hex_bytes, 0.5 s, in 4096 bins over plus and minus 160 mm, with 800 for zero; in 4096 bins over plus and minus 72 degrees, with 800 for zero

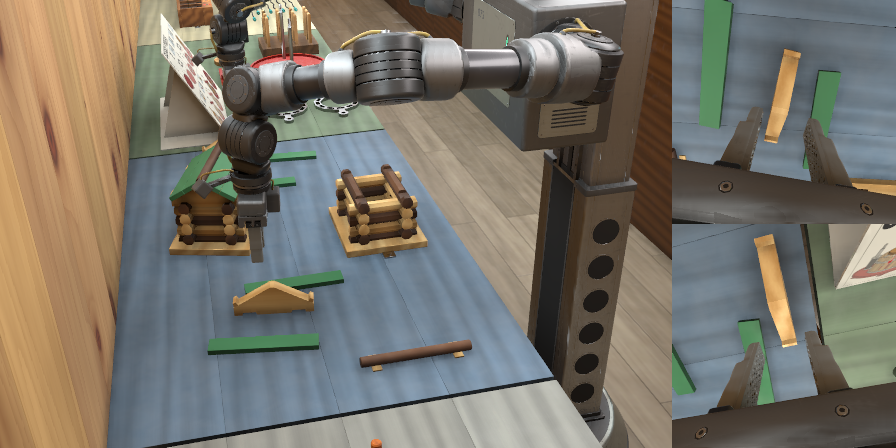R -287 712 1897, -2 100 0, -20 0 98, 40. L -167 703 1179, -1 100 0, -5 0 100, 40. Base. Camera 838, -2 49 87, 100 4 0

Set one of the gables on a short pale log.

8188018148007FC801A348127FD80E7FF7FC800A3480E800801
